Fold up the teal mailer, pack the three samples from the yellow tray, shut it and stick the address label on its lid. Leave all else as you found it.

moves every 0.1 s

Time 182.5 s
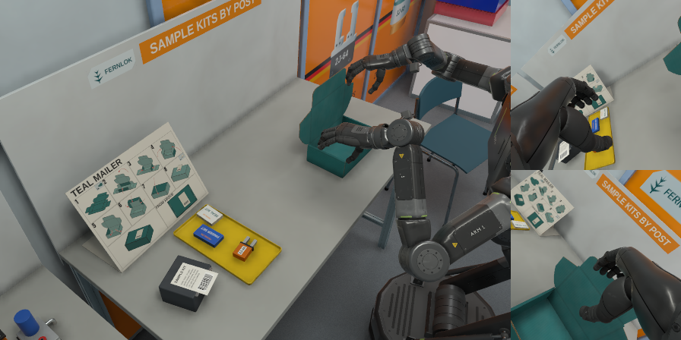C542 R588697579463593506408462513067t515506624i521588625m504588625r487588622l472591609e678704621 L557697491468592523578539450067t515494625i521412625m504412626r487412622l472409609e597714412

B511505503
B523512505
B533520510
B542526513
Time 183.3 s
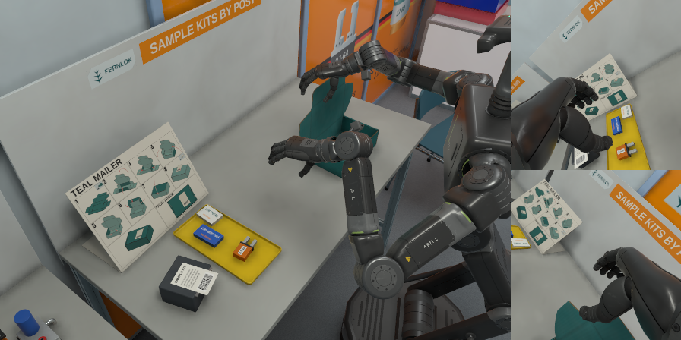C542 R544698566463593503408463507067t515506624i521588625m504588625r487588622l472591609e635704613 L518698476467592520581538455067t515494625i521412625m504412626r487412622l472409609e568715399

B552531516
B546528514
B538523511
B528517509
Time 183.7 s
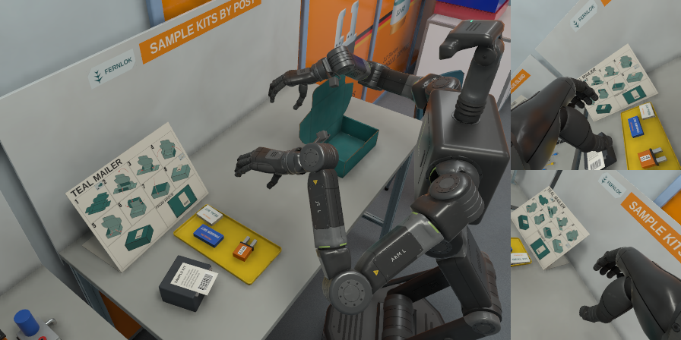C542 R520698556463593502407463504067t515506624i521588625m504588625r487588622l472591609e608703607 L498698465467592519583538459067t515494625i521412625m504412626r487412622l472409609e550714390

B517510505
hold
L505497503
hold
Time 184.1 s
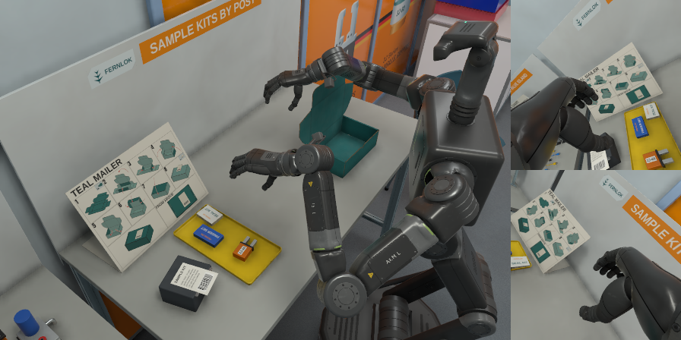C542 R518698555462593502407462503067t515506624i521588625m504588625r487588622l472591609e603703605 L497697465466592519582539459067t515494625i521412625m504412626r487412622l472409609e546714388

hold
hold
hold
hold
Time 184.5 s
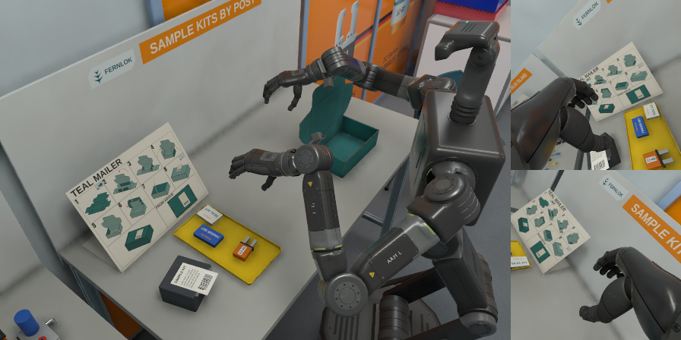C542 R517698555463593502407463503067t515506624i521588625m504588625r487588622l472591609e602704605 L495698464466592519583538459067t515494625i521412625m504412626r487412622l472409609e546714388

hold
hold
L496521502498501496500l500501500
L489544504495502491500
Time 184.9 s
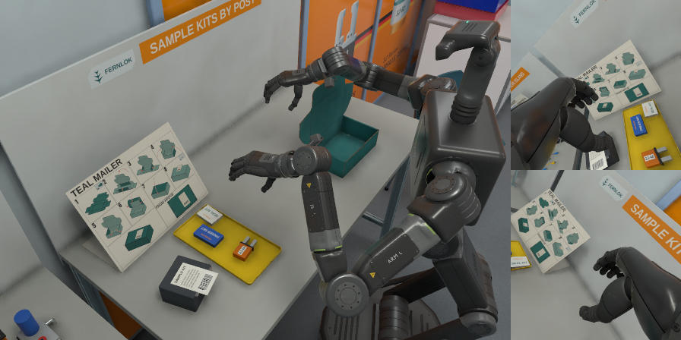C542 R518698555462593502407462503067t515506624i521588625m504588625r487588622l472591609e602703605 L495703465470594517584535457067t515494625i521412625m504412626r487412622l473410609e547715388

L485558505494502488500
L485556505494502489500
L487556505494502489500
R501499500 L489556505494502489500
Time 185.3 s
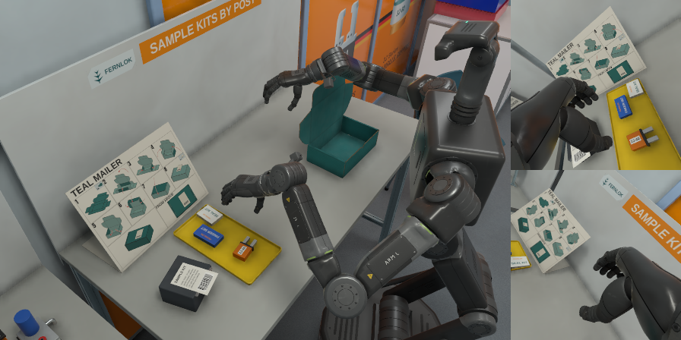C542 R517698555463593502407463503067t515506624i521588625m504588625r487588622l472591609e602704605 L489727467486599508586517452067t515494625i521412625m504412626r487412622l473410609e549722390

L492556504494502489500
L495555503494502490500
L498549501
L500539500499501498500
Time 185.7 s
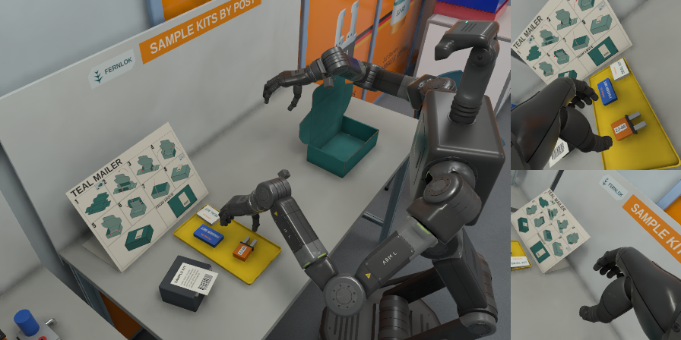C542 R517698555463593502407463503067t515506624i521588625m504588625r487588622l472591609e602704605 L487748468497600502586503450067t515494625i521412625m504412626r487412622l473410609e550727394

L501521499
hold
L501499499
hold
hold
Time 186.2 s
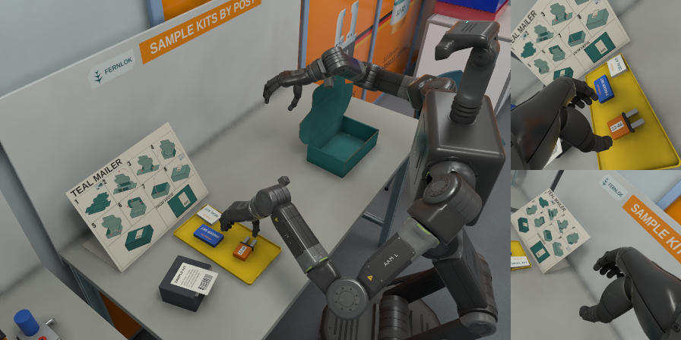C542 R517698555463593502407463503067t515506624i521588625m504588625r487588622l472591609e602704605 L487752468497600502586503449067t515494625i521412625m504412626r487412622l473410609e552729393

hold
hold
L501498499
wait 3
L501510500
L501522500
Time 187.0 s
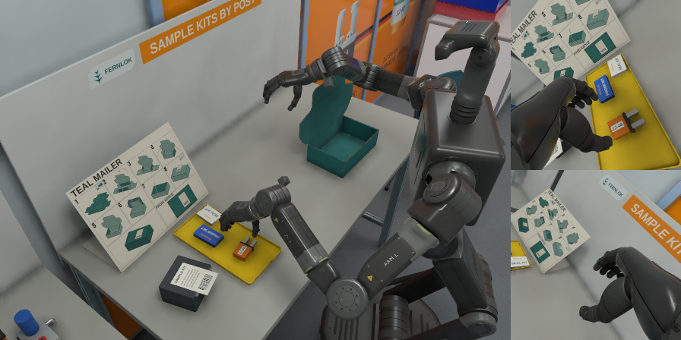C542 R517698555463593502407463503067t515506624i521588625m504588625r487588622l472591609e602704605 L487753468497600502586504449067t515494625i521412625m504412626r487412622l473410609e553730393

L501529500500499500500
L500529499
L501528499
L501528499
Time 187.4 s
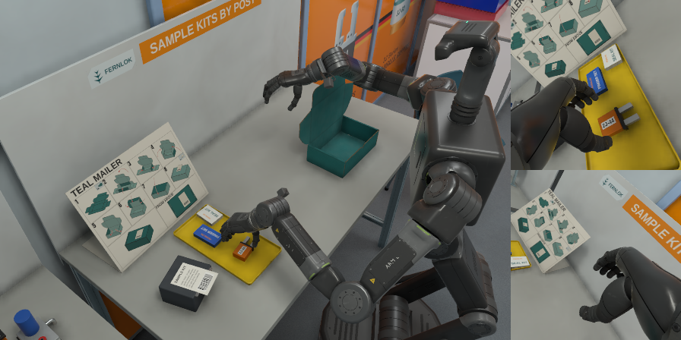C542 R517698555463593502407463503067t515506624i521588625m504588625r487588622l472591609e602704605 L487765468497600502587503450067t515494625i521412625m504412626r487412622l473410609e556734393

L501524500
L501521500
L501518500
L501515500
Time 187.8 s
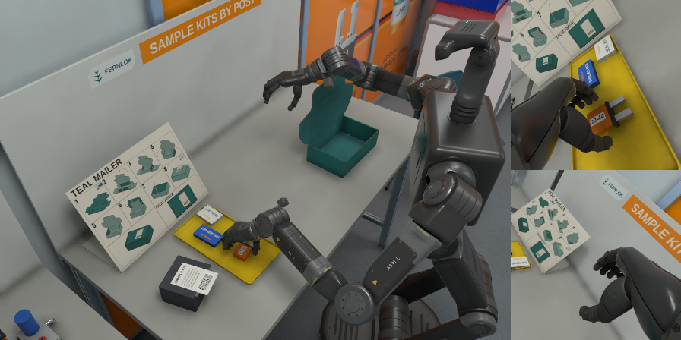C542 R517698555463593502407463503067t515506624i521588625m504588625r487588622l472591609e602704605 L487774468497600502587503450067t515494625i521412625m504412626r487412622l473410609e559737394

L501509500
hold
hold
Lt500498500i500503500m500503500r500503500l500505501
Lt500492500i500509500m500508500r500508500l500510501
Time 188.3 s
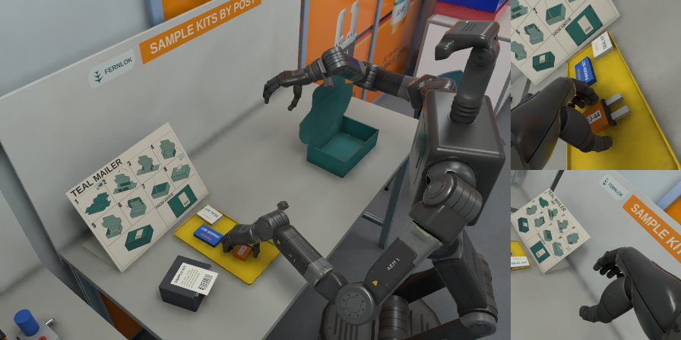C542 R517698555463593502407463503067t515506624i521588625m504588625r487588622l472591609e602704605 L487777468497600502587503450066t515494625i521413625m504413626r487412622l473411609e560738394

Lt500489500i500513500m500512500r500512500l500513500
Lt500489500i500512500m500512500r500512500l500510500
Lt500491500i500505500m500506500r500505500l500503500
Lt500497500i500499500m500504500r500504500l500502500
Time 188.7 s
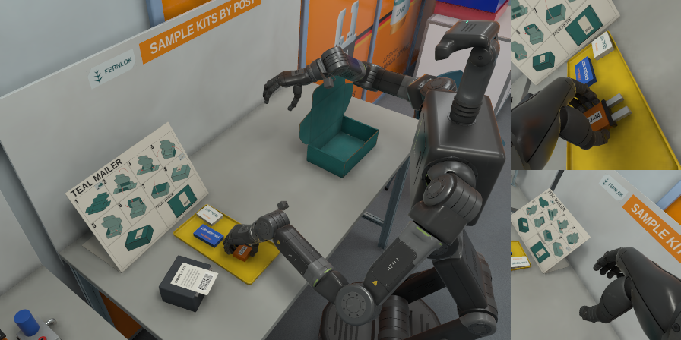C542 R517698555463593502407463503067t515506624i521588625m504588625r487588622l472591609e602704605 L487777468497600502587503450042t515483625i521426625m504425626r487425622l473424609e560738394

Li500501500r500505500l500503500
Lt501492498i500506499m500504498r500506500l500505500
Lt501484496i500510498m500505498r501503499l500504500
Lt501480496i500510498m500505498r501503499
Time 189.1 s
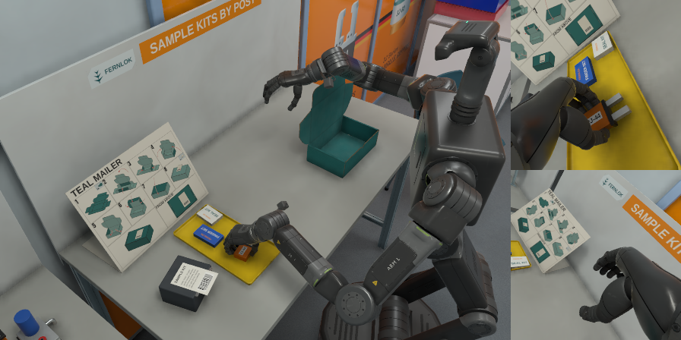C542 R517698555463593502407463503067t515506624i521588625m504588625r487588622l472591609e602704605 L487777468497600502587503450040t516482624i521427625m504427625r487428622l473428609e560738394

Lt500480496i500511498m500506499l500502500
Lm500507499r500502500l500503500
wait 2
L501488499t500483497i500509499m501505499
L501475499t500484497
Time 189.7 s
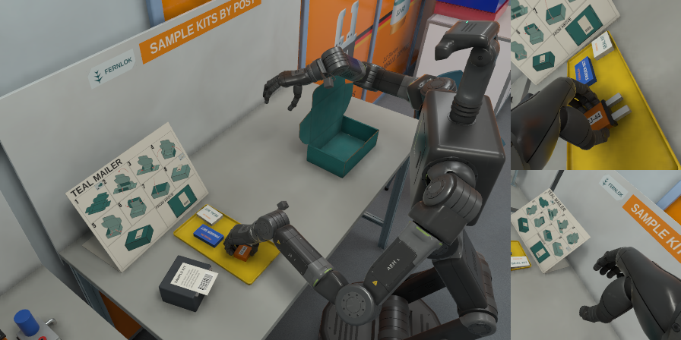C542 R517698555463593502407463503067t515506624i521588625m504588625r487588622l472591609e602704605 L487776468497600502587503450039t516481624i521427625m504427626r487427622l473431609e559737394

L500460500t499486498i500508499e488485495
L501452500t499488498i500507499m500504499
L500445500500500501500t499489498i499506499
L501445500501500502500t499491499i499504499m500503499
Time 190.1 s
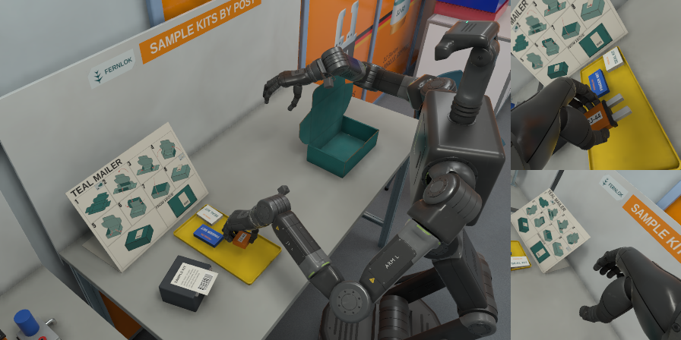C542 R517698555463593502407463503067t515506624i521588625m504588625r487588622l472591609e602704605 L487758468496600502587504450040t515482624i521427626m504427626r487427622l473431609e554731392

L503446499502499505500t499492499
L504445499503499507500t499493499r500501500
L506446498504498508500
L507447498504498508500t500490498
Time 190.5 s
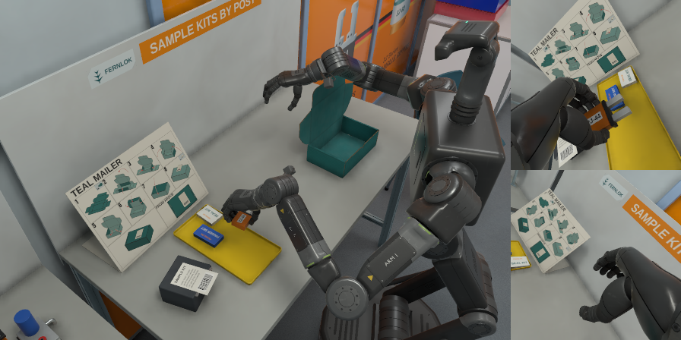C542 R517698555463593502407463503067t515506624i521588625m504588625r487588622l472591609e602704605 L488737468488599506587514452040t515483624i521428625m504428625r487428622l473431609e551726391

L509447498504498508500t500489498r500502499
L510447498504499508500t500488498i500505499
L511447498504499508500t500487498i500506499
L512448497504498508500m500504499r500501500
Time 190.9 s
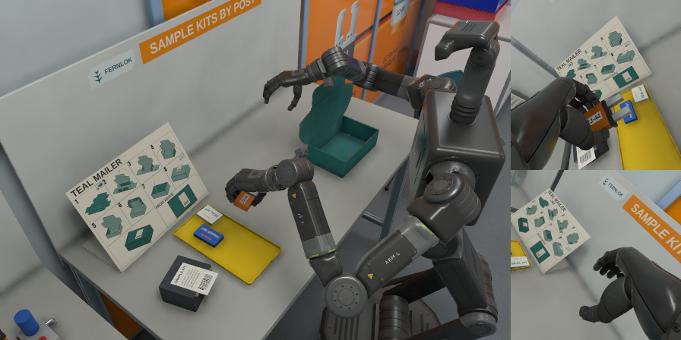C542 R517698555463593502407463503067t515506624i521588625m504588625r487588622l472591609e602704605 L491716467477596512586526455040t515482624i521427625m504427625r487428621l473431609e548720390

L513447497504498509500
L512450497504498508500
L508468499503499505500
L504486500501500502500
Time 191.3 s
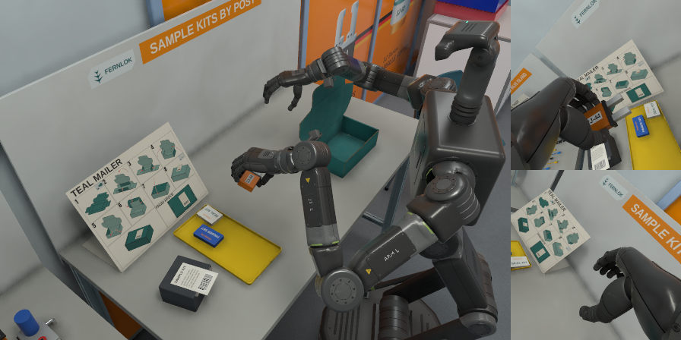C542 R517698555463593502407463503067t515506624i521588625m504588625r487588622l472591609e602704605 L495697466466593517583538459040t515482624i521427625m504427625r487427622l473431609e544714391

hold
hold
hold
hold
hold
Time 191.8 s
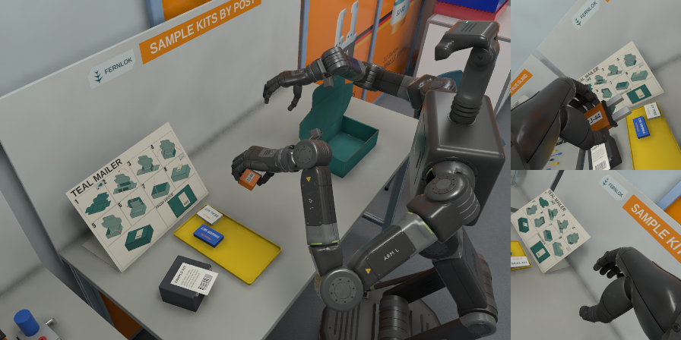C542 R517698555463593502407463503067t515506624i521588625m504588625r487588622l472591609e602704605 L495697466466593516583537459040t515482624i521428625m504427625r487427622l473431609e544714391

L502499499
hold
hold
L501499500
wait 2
B500504502
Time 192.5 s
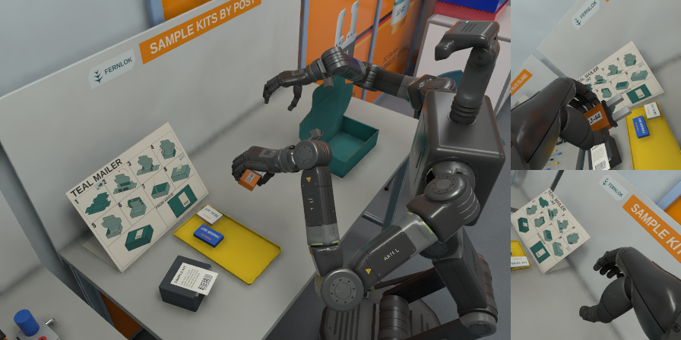C542 R517698555463593502407463503067t515506624i521588625m504588625r487588622l472591609e602704605 L495697466466593516583537459040t515482624i521428625m504427625r487427622l473431609e544714391

B499515509
B497530519
B495543526
B495548529
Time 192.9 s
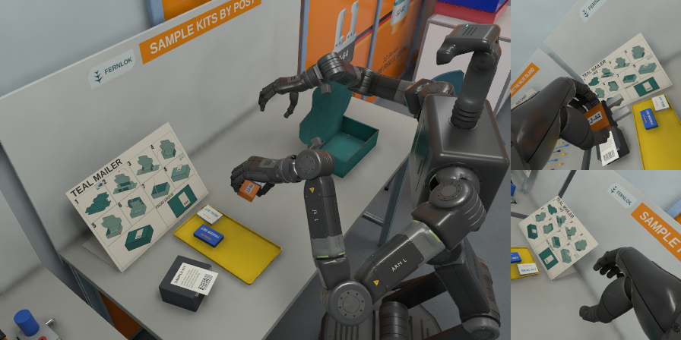C542 R513699541463593499407463499067t515506624i521588625m504588625r487588622l472591609e594704592 L494697451466593514585537463040t515482624i521427625m504427625r487427622l473431609e548714375

B495545527
R502499503 B496536521
B498520512
B500507509
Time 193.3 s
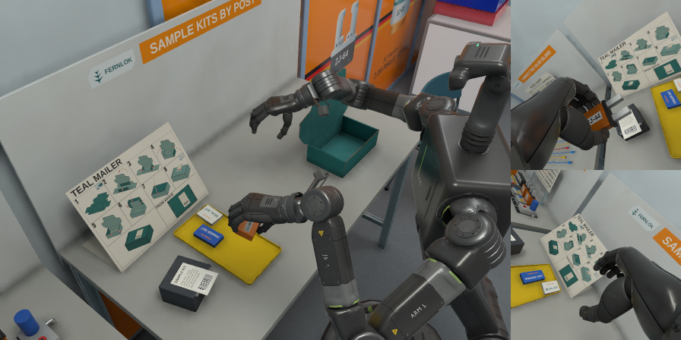C542 R507697514463593499408463493067t515506624i521588625m504588625r487588622l472591609e586704576 L494697423465593514587538469040t515482624i521428625m504427625r487427622l473431609e551714357

B501504520
B501510538
B501516554
B501519562
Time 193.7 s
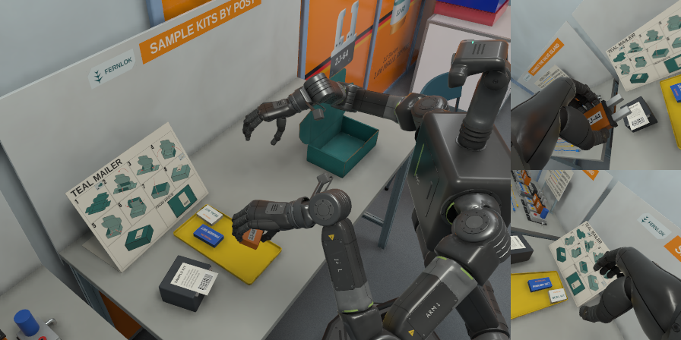C542 R501698504463593493409462485067t515506624i521588625m504588625r487588622l472591609e574704568 L497697413464593508590537476040t515482624i521427625m504427625r487427622l473431609e560714346

B501519560
B501517550
B500511535
B500504516
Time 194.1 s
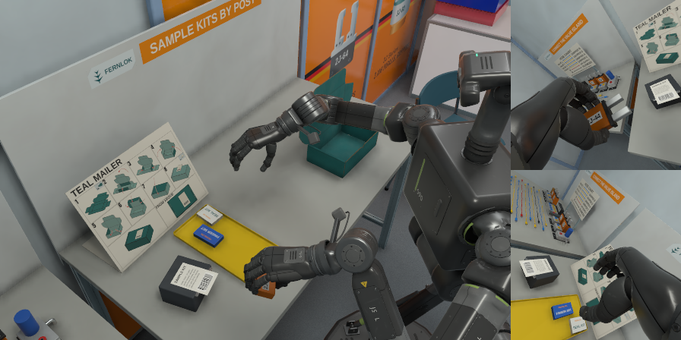C542 R494698475464593489412463471067t515506624i521588625m504588625r487588622l472591609e556703552 L504697383463593504592538490040t515482624i521428625m504427625r487427622l473431609e576714331

hold
hold
hold
hold
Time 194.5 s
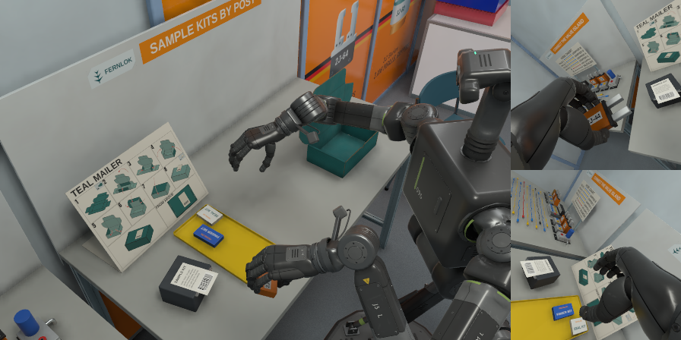C542 R494698476464593488412463471067t515506624i521588625m504588625r487588622l472591609e556704552 L504697385463593503592537491040t515482624i521428625m504427625r487427622l473431609e577714331

hold
hold
hold
hold
